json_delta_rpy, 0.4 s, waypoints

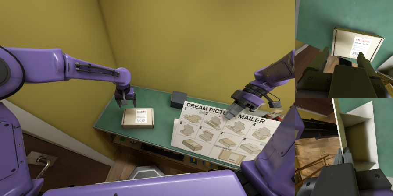R 328 -403 1111, -31 49 -81, 81 -32 -50, 7. L 492 82 1030, 0 0 -100, -8 -100 0, 80. Base. Head -5 50. Camera 128 -7 1517, 64 -6 -77, -9 -100 0

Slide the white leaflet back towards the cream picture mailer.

{"right": {"position": {"x": 51.3, "y": 34.9, "z": 0.3}, "rotation": {"roll": -0.1, "pitch": 0.0, "yaw": 0.5}, "grip": 0.05}, "left": {"position": {"x": -0.5, "y": -0.2, "z": 0.5}, "rotation": {"roll": -0.1, "pitch": 0.0, "yaw": 0.0}}}
